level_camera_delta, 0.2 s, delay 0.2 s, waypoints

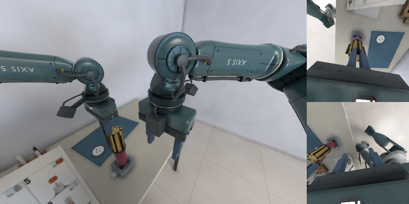R 24 226 174, -1 100 0, 80 0 -60, 64. L -166 267 268, 0 100 0, -81 0 59, 10. Base. Head -9 29. Camera 529, 0 49 87, 100 0 0

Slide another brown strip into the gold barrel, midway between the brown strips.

R500500500 L500512500500500500508 B500500500
